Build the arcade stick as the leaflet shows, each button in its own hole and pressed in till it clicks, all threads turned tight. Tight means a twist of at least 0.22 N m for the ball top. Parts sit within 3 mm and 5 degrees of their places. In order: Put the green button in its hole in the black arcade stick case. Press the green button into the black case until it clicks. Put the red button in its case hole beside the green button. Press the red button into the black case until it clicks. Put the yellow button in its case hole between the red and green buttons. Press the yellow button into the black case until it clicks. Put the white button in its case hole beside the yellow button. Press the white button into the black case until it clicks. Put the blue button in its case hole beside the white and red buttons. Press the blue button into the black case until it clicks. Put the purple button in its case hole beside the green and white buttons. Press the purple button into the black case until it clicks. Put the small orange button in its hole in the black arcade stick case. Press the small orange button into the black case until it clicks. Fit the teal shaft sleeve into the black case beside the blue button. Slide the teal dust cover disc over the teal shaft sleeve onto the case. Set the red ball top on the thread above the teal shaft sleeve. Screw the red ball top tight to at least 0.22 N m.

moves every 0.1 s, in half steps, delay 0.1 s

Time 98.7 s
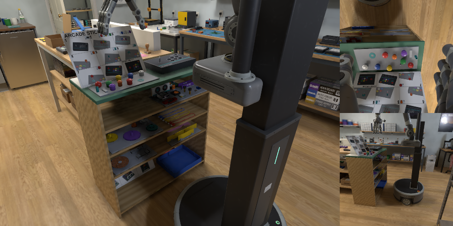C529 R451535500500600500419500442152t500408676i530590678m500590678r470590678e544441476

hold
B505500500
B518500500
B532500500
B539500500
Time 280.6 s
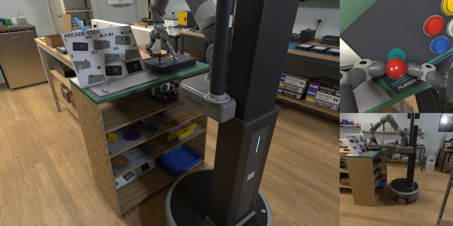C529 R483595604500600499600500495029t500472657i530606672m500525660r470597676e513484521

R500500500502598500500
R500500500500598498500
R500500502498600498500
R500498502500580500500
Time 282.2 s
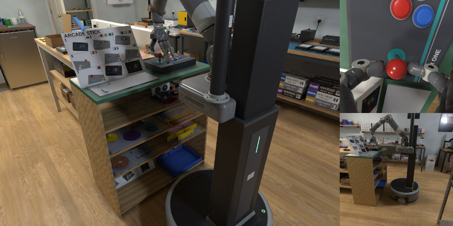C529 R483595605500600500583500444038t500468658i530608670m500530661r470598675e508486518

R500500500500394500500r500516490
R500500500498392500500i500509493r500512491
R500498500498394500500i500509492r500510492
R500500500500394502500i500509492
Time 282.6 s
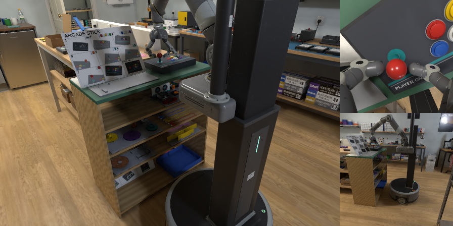C529 R483595605500600500597500524041t500467658i530618663m500531660r470618663e514484521

R500500498500394502500i500505496
R502500500500394500500i500505496r500504496
R500498500500394500500i500504496
R500500500498394500500i500502498r500503497
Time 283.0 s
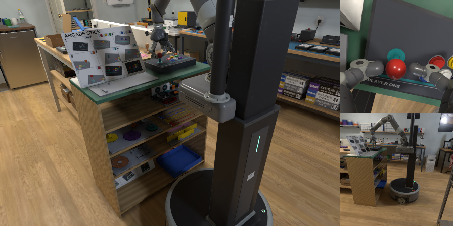C529 R483595605500600500549500587041t500467658i530623658m500531660r470622659e520482524

R500500500498392500500i500502498r500505496
R500500500500394500500i500504496
R500500500500396500500r500503497
R502500498500398500500
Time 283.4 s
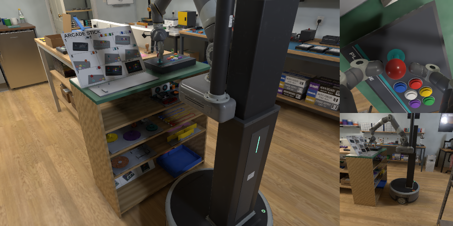C529 R483595605500600500469500595041t500467658i530622659m500531660r470625657e525482527

R500500500500398500500
R500500500498402500500
R500500500498434500500
R500500500500476500500
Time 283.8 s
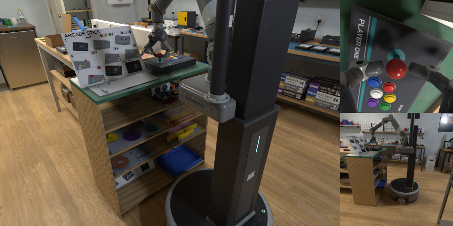C529 R483595604500600500412500548041t500467658i530622659m500531660r470625657e530482530

R500500500
hold
Rt500503500i500502498m500497500
Rt500506500m500495500
Rm500495500
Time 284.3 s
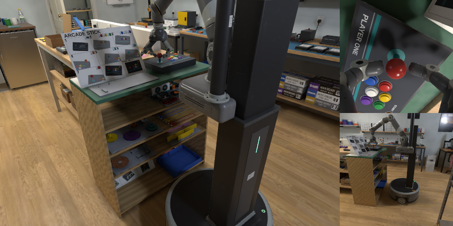C529 R483595605500600500410500544040t500467658i530622659m500531660r470625657e531482530

Ri500503497m500495500
Rt500499500m500499500
Rt500504497i500501499m500490495r500496503
Rt500511494i500498502m500480489r500493506
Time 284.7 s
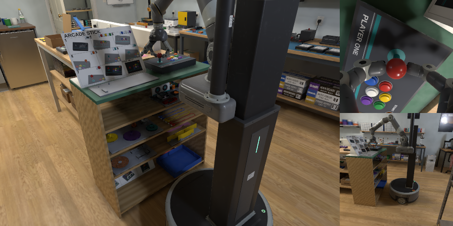C529 R483595605500600500410500544032t500471658i530621660m500526660r470625657e531482530

Rt500514493i500494505m500476487r500493506
R500498500500502500500t500512495i500493506m500480490r500492506
R500498500500534500500t500512495i500492506m500481491r500492506
R502498500500576500500t500511496i500493505m500483493r500492506
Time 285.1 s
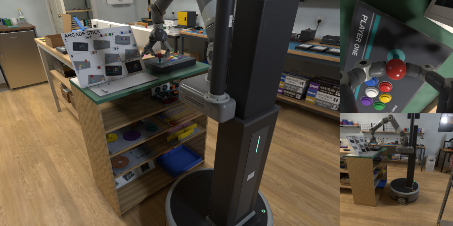C529 R483595605500600500412500548027t500473657i530614666m500523659r470616664e530482530

R500498500500596500500t500510497i500495504m500485494r500492505
R500498500502600500500t500508497i500496503m500486494r500492505
R500498498502600500500t500507497m500488495r500492505
R500498498500600500500t500506498m500490496r500492505
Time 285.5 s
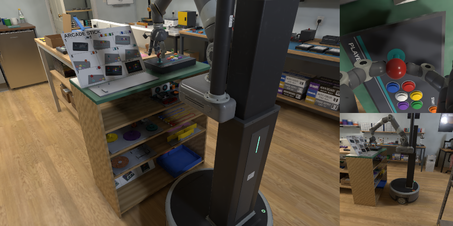C529 R483595605500600500466500594028t500473657i530608670m500524659r470606670e526482528

R500498500500600500500m500491496r500492504
R500500500500600500500t500505499m500492497
R500500500502600500500t500505498m500493497r500496502
R498500500502600500500t500504498r500496501e485500489
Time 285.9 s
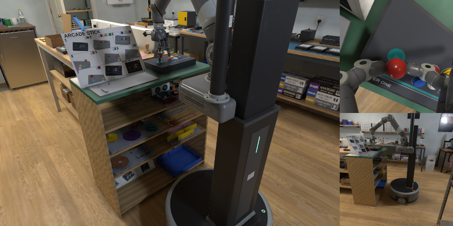C529 R483595605500600499542501591028t500472658i530608671m500524660r470598675e522482525

R498500500500600500500r500497501
R500500500500598500500m500492497
R498498500500598498500t500505498
R498498500500600498500m500491496
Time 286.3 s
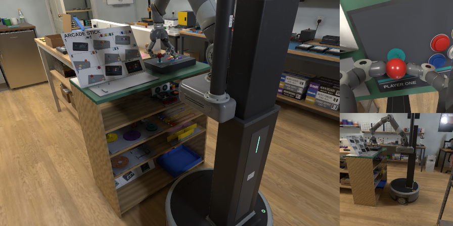C529 R483595604500600500593500536029t500472657i530608671m500524660r470594676e518483523

R498500502500600500500
R500500500502600500500
R500498502502600500500
R500498502500600500500
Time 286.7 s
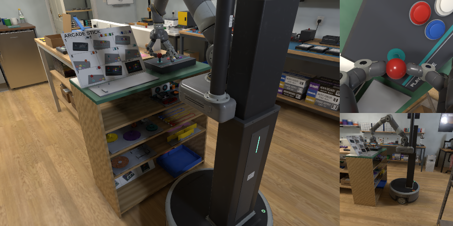C529 R483595604500600500592500460028t500472657i530608671m500524660r470594676e512484520

R500498502500600498500
R500498502500596498500
R500498502500564500500
R500498502500524500500
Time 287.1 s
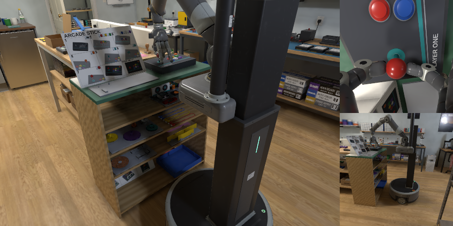C529 R483595604500600500542500409029t500472657i530608671m500525660r470594676e505487516

hold
hold
Rt500503499m500494498
R500498502500494500500t500501500m500499500
R500498502500482500500t500499500m500501500
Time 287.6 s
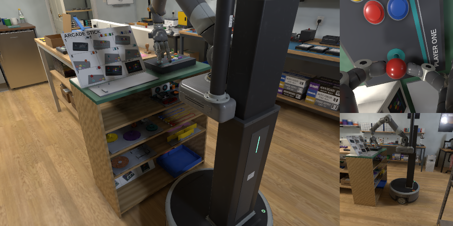C529 R483595604500600500537500407029t500472657i530608671m500525660r470594676e503487516

R500500502500466500500t500497500m500502500
R502500500500434500500t500496500m500503500
R502500500500406500500t500495500i500503498m500504499r500506498
R502500500498394500500i500508494m500504499r500517491
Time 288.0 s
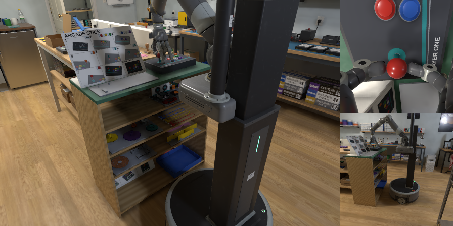C529 R483595605500600500562500422034t500470657i530608671m500528661r470594676e506486517

R500500500498392500500i500511492r500520489
R500500500500394500500i500508494m500501500r500516490
R500500500500394500500r500514489
R500500498500394500500i500505496r500510492
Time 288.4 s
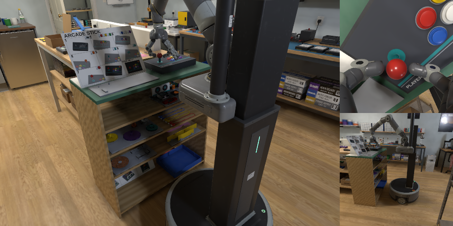C529 R483595605500600500600500492041t500467657i530615665m500531660r470614666e513484520

R500500500500394502500i500505496r500508493
R500500500498392502500i500505495
R500498500498392500500i500505495
R500500500500394500500i500505496
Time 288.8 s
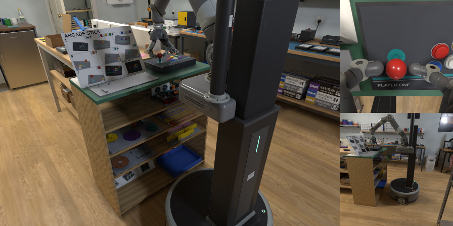C529 R483595605500600500573500569041t500466657i530620661m500531660r470622659e519483524

R500500498500394500500i500505496r500503497
R502500498500394500500r500503497
R500500500500394500500i500502498
R500500500498396500500r500503497
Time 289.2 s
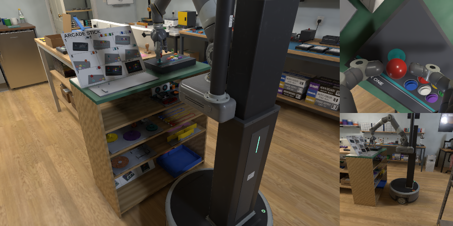C529 R483595604500600500499500600041t500466657i530624658m500531660r470620661e524482526

R500500502498398500500r500503497
R500500502500400500500r500503497
R500500500500402500500i500503497r500507494
R500498498500434500500
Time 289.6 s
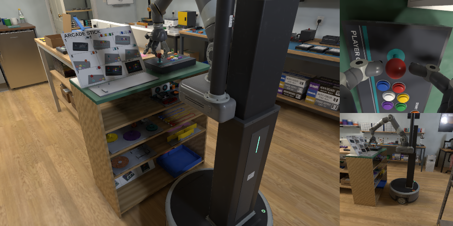C529 R483595605500600500427500569041t500466657i530622659m500531660r470618663e529482529

R500500500500476500500
R500500500r500503497
hold
Rt500503500i500502498m500498500
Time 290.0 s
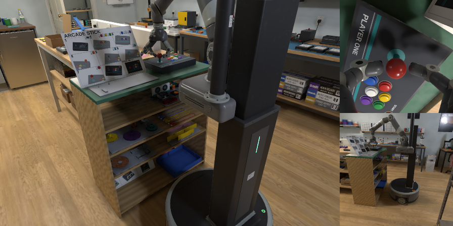C529 R483595605500600500410500544041t500466657i530622659m500531660r470624657e531482530

Rt500506500m500495500
hold
Ri500503497m500495500
Rt500498500m500495500
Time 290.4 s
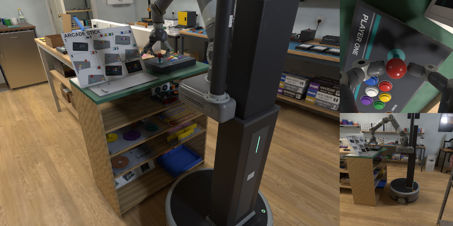C529 R483595605500600500410500544034t500470658i530621660m500528660r470625657e531482530

Rm500499500
Rt500504498i500502498m500492496r500498502
Rt500512495i500499501m500481490r500493506
R502500500500502500500t500518491i500495504m500472483
R502500498500536500500i500493505m500473485r500492506
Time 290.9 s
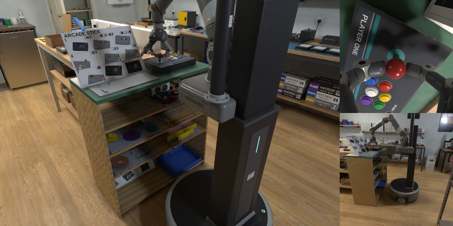C529 R483595605500600500410500544029t500472657i530620661m500524659r470623659e531482530

R500498498500578500500t500518492i500492506m500472484r500492506
R500498500500600500500i500492506m500472485r500492506
R500498500500604500500i500492505r500492505
R500498500502604500500i500494504r500492505
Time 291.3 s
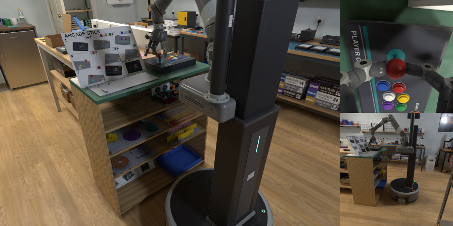C529 R483595605501600500442501582027t500473657i530612667m500523659r470613666e528482529

R500498500502602500500i500498501m500472484r500492505
R500498500502602500500i500496502r500492505
R500498500500604500500r500492505
R498498500500604500500
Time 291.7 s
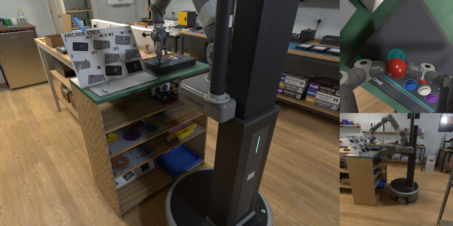C529 R483595605500600500518500598027t500473657i530606671m500523659r470604672e523482526

R498498500502602500500i500496502
R498498500502604500500e483500487
R498498500502604500500i500496502r500500499
R498498500500602498500
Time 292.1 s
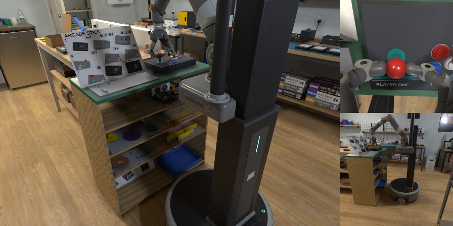C529 R483595604500600500584501555027t500473657i530601674m500523659r470598675e518483523

R498498502500602498500i500497501r500500499
R500498502500604498500i500497501r500497501
R500498502502600500500
R500498502502568500500i500497501
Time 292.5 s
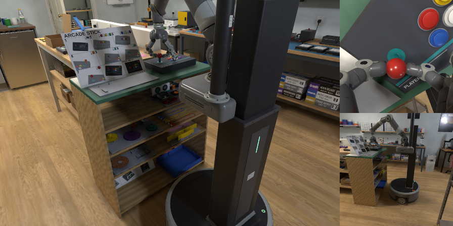C529 R483595604500600499598500478027t500473657i530597675m500524659r470597675e512484520

R500498502500526498500
hold
hold
R500498502500538500500
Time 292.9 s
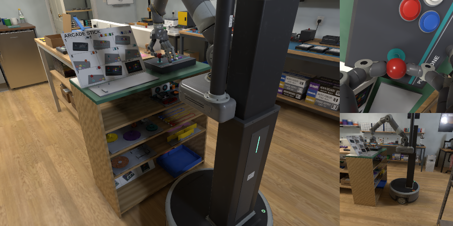C529 R483595604500600500587500450027t500474657i530594676m500524659r470595676e510485519

R500498502500570500500
R500498502500550498500
R500498502500518498500
hold
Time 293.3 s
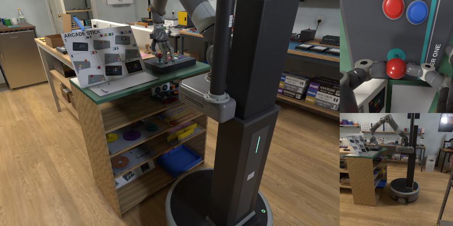C529 R483595604500600500567500425027t500474657i530594676m500524659r470595676e507486517

hold
R500498502500504500500t500509496m500484493
Rt500501500m500499500
Rt500498500m500501500
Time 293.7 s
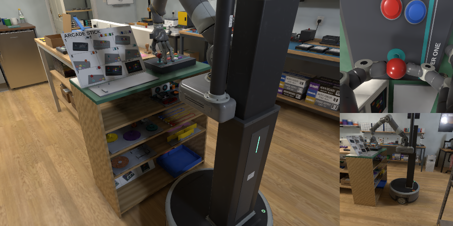C529 R483595604500600501565501424027t500473657i530594676m500524660r470595676e507486517

R500500500498504500500t500497500m500502500
Rt500496500m500502499
R500500500500502500500t500491502i500509496m500507500r500508496
R500500500500502500500t500489507i500519489m500517511r500516491
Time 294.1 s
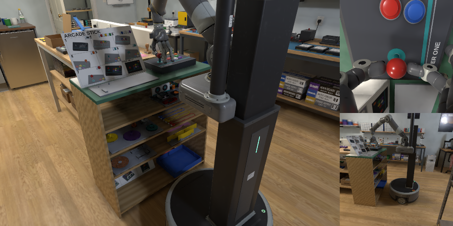C529 R483595605500600500563500423034t500470657i530594676m500527660r470595676e507486517

R500500500500502500500t500482516i500520489m500522518r500517491
R502500500500502500500t500480516i500518488m500519515r500516490
R500496500500502500500i500513491m500511508r500514490
R500480500i500509493m500504502r500511491
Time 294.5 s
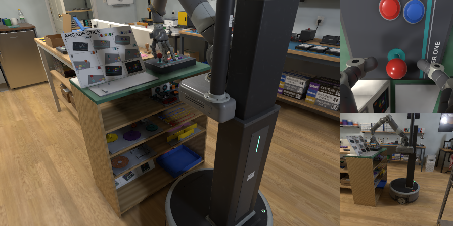C529 R483595605500600500562500422077t500451673i530617664m500551677r470614665e507486517

R500460500t500497502i500506495r500508493
R502440498
R504428492t500501499i500501499
R511418483r500501499
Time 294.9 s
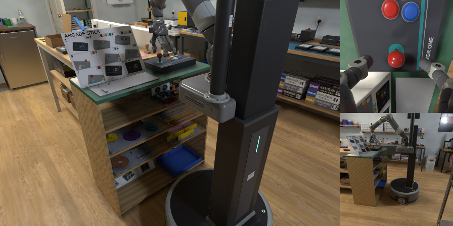C529 R483585604499600500562501421085t500445676i530623659m500553678r470624657e509483515

R520414471i500502498
R531418460
R535432450
R533452452i500503497
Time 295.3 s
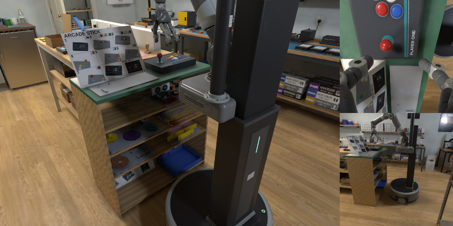C529 R488566597499600501562501421085t500445676i530623659m500553678r470624657e517475507

R528472462
R515488479
R504498494
hold
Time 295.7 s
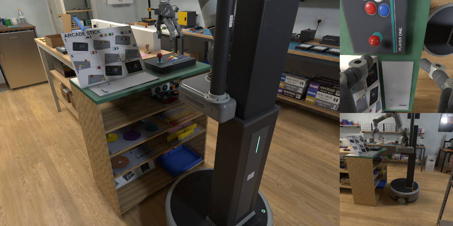C529 R493561590499600501562501421085t500445676i530623659m500553678r470624657e526470499

hold
hold
hold
hold
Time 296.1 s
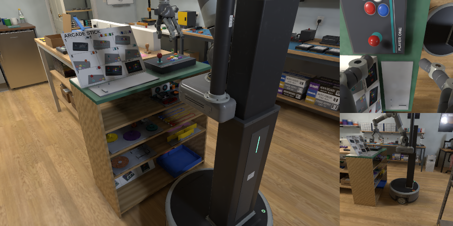C529 R493561590500600500562500421085t500445676i530623659m500553678r470624657e525470499

hold
hold
hold
hold
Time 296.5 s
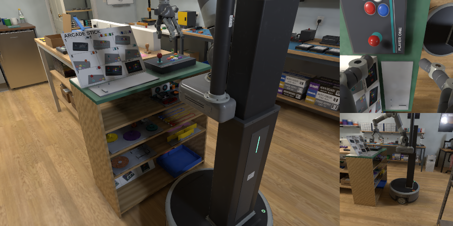C529 R493561590500600500562500421085t500445676i530622659m500553678r470624657e525470499

hold
hold
hold
hold
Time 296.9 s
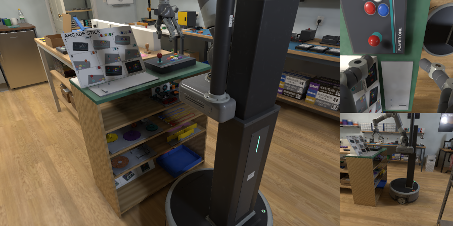C529 R493561590500600500562500421085t500445676i530622659m500553678r470624657e525470499

done
